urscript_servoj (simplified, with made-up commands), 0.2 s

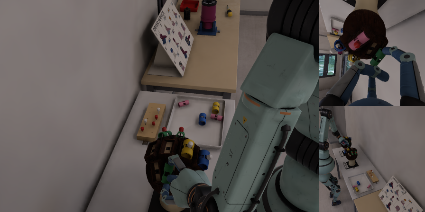R joints -48 15 141 -66 65 96, 313 61 244, 46 -67 -58, 88 28 38, 52, tips 0 29 103, 33 18 147, -30 18 147. Torso joints 307. Base. Camera 223 491 867, 21 -73 -65, -97 -23 -5
servoj([-0.8402, 0.2582, 2.4577, -1.1560, 1.1397, 1.6827])
rq_move(162)
set_thumb([0.000, 0.029, 0.103])
set_index([0.033, 0.018, 0.147])
set_middle([-0.030, 0.018, 0.147])
set_torso([0.307])
set_base([0.000, 0.000, 0.0000])

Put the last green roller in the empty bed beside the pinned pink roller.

servoj([-0.8480, 0.2588, 2.4904, -1.1702, 1.1268, 1.7157])
rq_move(169)
set_index([0.030, 0.018, 0.146])
set_middle([-0.027, 0.017, 0.146])
